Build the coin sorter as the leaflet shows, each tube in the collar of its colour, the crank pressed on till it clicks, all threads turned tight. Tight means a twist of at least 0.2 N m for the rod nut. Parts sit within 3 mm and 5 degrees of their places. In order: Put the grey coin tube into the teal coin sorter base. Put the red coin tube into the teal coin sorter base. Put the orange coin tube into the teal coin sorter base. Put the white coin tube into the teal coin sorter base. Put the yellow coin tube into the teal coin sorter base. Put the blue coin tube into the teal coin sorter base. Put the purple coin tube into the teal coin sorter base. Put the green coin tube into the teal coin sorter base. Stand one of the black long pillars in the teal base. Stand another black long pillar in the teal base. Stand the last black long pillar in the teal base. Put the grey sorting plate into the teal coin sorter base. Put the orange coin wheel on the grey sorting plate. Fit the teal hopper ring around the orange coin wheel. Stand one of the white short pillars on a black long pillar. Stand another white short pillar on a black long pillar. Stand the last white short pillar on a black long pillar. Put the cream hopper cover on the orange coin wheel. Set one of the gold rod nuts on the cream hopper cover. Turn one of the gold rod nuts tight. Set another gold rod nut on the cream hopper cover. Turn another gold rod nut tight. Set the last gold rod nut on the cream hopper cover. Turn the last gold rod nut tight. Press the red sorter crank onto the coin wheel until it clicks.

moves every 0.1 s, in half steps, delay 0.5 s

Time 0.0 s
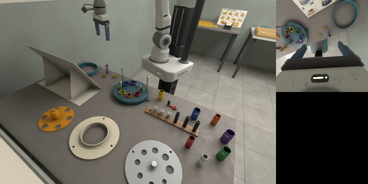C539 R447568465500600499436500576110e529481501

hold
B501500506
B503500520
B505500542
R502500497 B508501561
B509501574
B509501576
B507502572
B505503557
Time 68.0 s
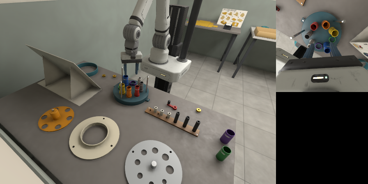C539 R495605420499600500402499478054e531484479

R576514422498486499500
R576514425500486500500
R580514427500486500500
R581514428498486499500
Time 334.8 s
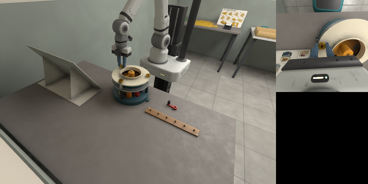C539 R479605441500600499589500454025e528482489

R500500500500386500500
R500500500500384500500
R500500500500384500500
R500498500500386500500
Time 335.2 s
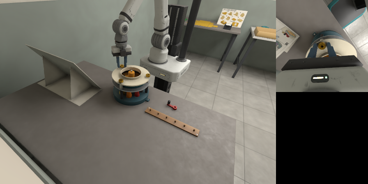C539 R479605441500600499590501544034e528482489

R500498500500386500500
R500500500500384500500
R500500500500384500500
R500500500502384501500
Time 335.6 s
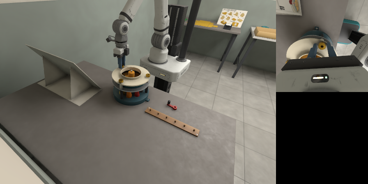C539 R479605441500600499527501596034e528482489

R500500500502386501500
R502500501500386500500
R499500502500384500500
R499498502500384500500
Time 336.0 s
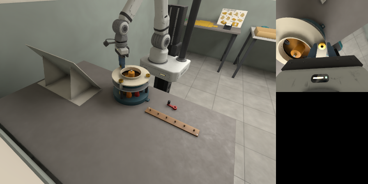C539 R479605441500600499447501585034e528482489

R500500500500384500500
R500500500500386500500
R500500500500386500500
R500498500500384500500
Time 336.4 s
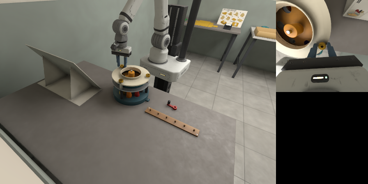C539 R479605441500600499402500518034e528482489

R500500500500384500500
R500500500500386500500
R500500500500386500500
R500500500500384500500
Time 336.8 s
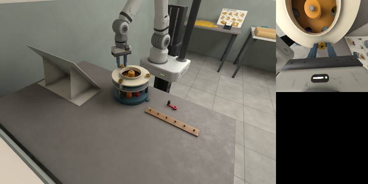C539 R479605441500600499421499439034e528482489

R502500501500400500466
R500500500500478500500
R500500500500562500500
R500500500500606500500
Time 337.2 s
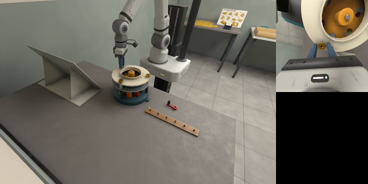C539 R479605441500600499492499400034e528482489

R500500500500616500500
R500500500500616500500
R500498500500616500500
R500498500500616500500
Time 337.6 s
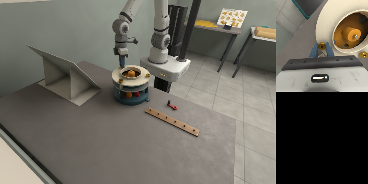C539 R479605441500600500531500405025e528482489

R500500500500614500500
R500500500500614500500
R500500500500616500500
R500500500500616500500
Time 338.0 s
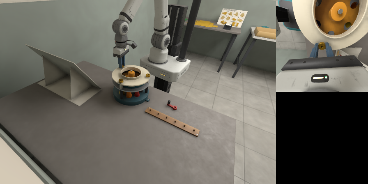C539 R479605441500600500451500413024e528482489

R500500500500616500500
R500498500500616500500
R500498500500616500500
R502498501500614500500
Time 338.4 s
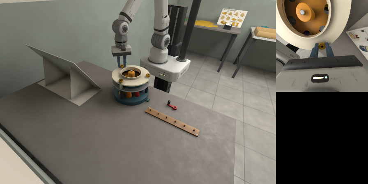C539 R479605441500600499406500467024e528482489

R502498501500614500500
R502498501500616500500
R502498501500616500500
R502498501500616500500
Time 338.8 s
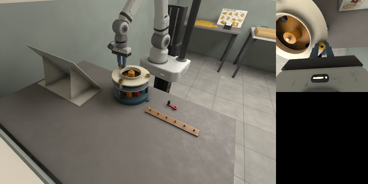C539 R479605441500600499418500557024e528482489

R502500501500616500500
R500500500500616500500
R500500500500610500500
R500500500500500500500
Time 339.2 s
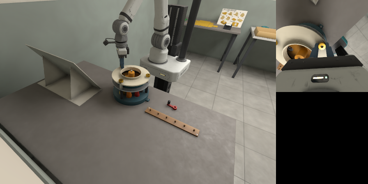C539 R479605441500600499487501599024e528482489

hold
hold
hold
hold
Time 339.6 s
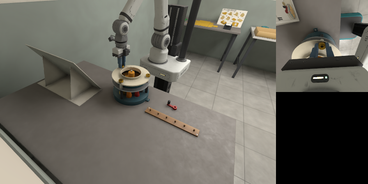C539 R479605441499600499564501577024e528482489

R500500500500500500500
R500500500500512500500
R500500500500524500500
R500500500500532500500
R500500500500530500500
R500500500500522500500
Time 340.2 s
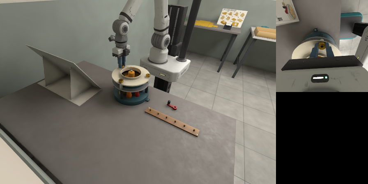C539 R479605441499600499557501582024e528482489

hold
hold
R500500500500502500510
R500500500500502500506
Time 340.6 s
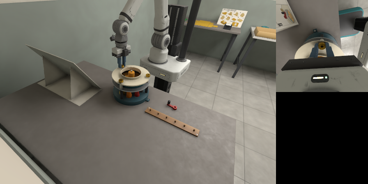C539 R479605441500600499568501573025e528482489

hold
hold
R500496500
R500484500
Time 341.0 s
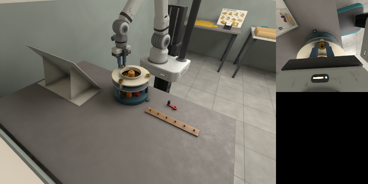C539 R479605441500600499572501569025e528482489

R505470499500496500500
R523458489500478500500
R541454476500460500511
R560462464500442500500
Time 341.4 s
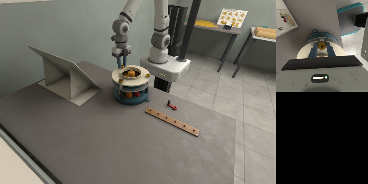C539 R479605441500600500573501569031e528482488

R571472457500430500500
R578484454501424498500
R578494454501422498500
R578502454499422497500
